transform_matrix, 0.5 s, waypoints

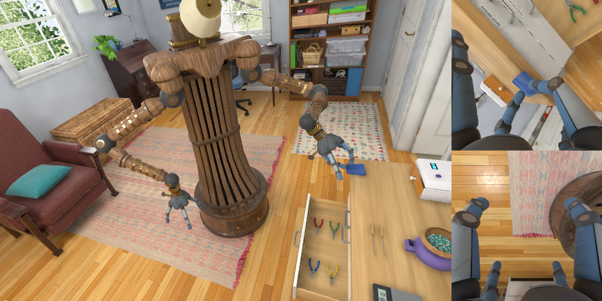R 291 -399 517, 0 0 -100, 0 100 0, 195, tips 0 -110 179, 109 0 179, 0 109 179, -109 0 179. L 690 412 813, 62 36 -69, -50 -50 -71, 18, tips 0 18 179, 144 0 159, 0 -19 178, -144 0 159. Camera 1330 -375 1632, -78 23 -58, 39 91 -16
right matrix: -1.000 0.000 -0.002 0.291 0.000 1.000 -0.001 -0.399 0.002 -0.001 -1.000 0.517; gripper: 0.195; thumb: 0.000 -0.110 0.179; index: 0.109 0.000 0.179; middle: 0.000 0.109 0.179; ring: -0.109 0.000 0.179
left matrix: 0.603 -0.498 0.624 0.690 -0.787 -0.501 0.361 0.412 0.133 -0.708 -0.693 0.813; gripper: 0.018; thumb: 0.000 0.018 0.179; index: 0.144 0.000 0.159; middle: 0.000 -0.019 0.178; ring: -0.144 0.000 0.159

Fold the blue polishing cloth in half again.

right matrix: -1.000 0.000 -0.001 0.291 0.000 1.000 -0.001 -0.399 0.001 -0.001 -1.000 0.517
left matrix: 0.632 -0.561 0.535 0.677 -0.766 -0.559 0.319 0.398 0.120 -0.611 -0.783 0.823; gripper: 0.016; index: 0.146 0.000 0.157; middle: 0.000 -0.018 0.178; ring: -0.146 0.000 0.158
